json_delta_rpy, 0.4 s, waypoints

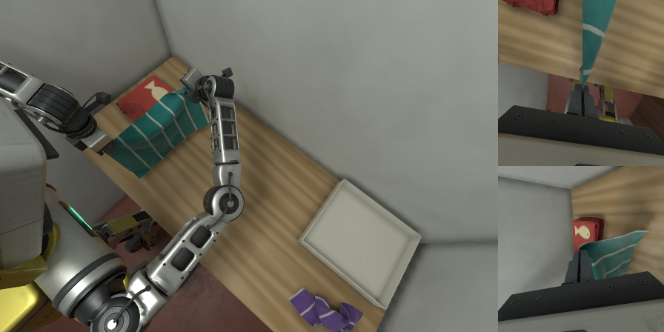R 561 134 1040, 5 75 -66, 19 -65 -73, 2. L 260 142 1045, 1 0 -100, 1 -100 0, 2. Base. Camera 280 -298 1653, 31 17 -94, 64 -77 8

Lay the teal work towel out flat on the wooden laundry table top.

{"right": {"position": {"x": 4.2, "y": 10.1, "z": -24.5}, "rotation": {"roll": 0.6, "pitch": -0.4, "yaw": 0.0}, "grip": 0.00}, "left": {"position": {"x": -1.8, "y": 10.7, "z": -24.2}, "rotation": {"roll": 0.1, "pitch": 0.0, "yaw": 0.0}, "grip": 0.03}}
